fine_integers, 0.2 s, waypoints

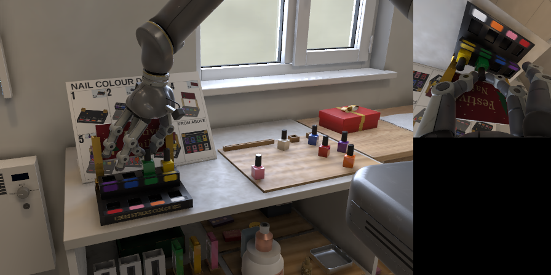R 602 425 934, 19 16 -97, -53 85 4, 11, tips 0 -19 175, 30 93 176, 0 15 178, -30 94 176. Camera -232 450 1260, 92 -20 -34, -21 -98 -1
60234,42535,93440,-7900,28043,1490,1099,0,-1909,17515,3034,9348,17628,0,1519,17772,-3034,9392,17638

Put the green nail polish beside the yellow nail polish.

60176,42629,92520,-7976,28010,1532,0,0,-727,17080,3034,9322,17706,0,-397,16868,-3034,9410,17626
